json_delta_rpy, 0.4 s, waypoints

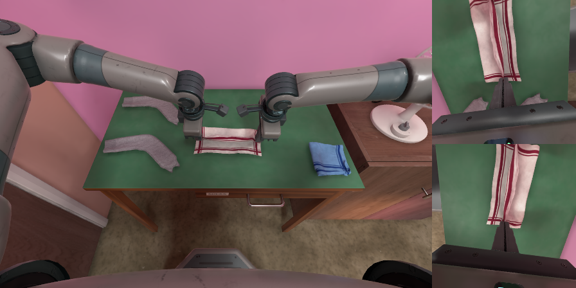R 547 -153 157, 22 0 -97, 97 -3 22, 2. L 555 63 156, 22 -1 -98, -97 4 -22, 2. Base. Head 0 54. Camera 129 -1 709, 58 0 -82, 0 -100 0

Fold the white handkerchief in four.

{"right": {"position": {"x": -16.9, "y": 0.9, "z": -28.3}, "rotation": {"roll": 0.0, "pitch": -1.2, "yaw": -0.1}, "grip": 0.03}, "left": {"position": {"x": -15.6, "y": 1.5, "z": -28.2}, "rotation": {"roll": 0.0, "pitch": -1.6, "yaw": 0.0}, "grip": 0.02}}
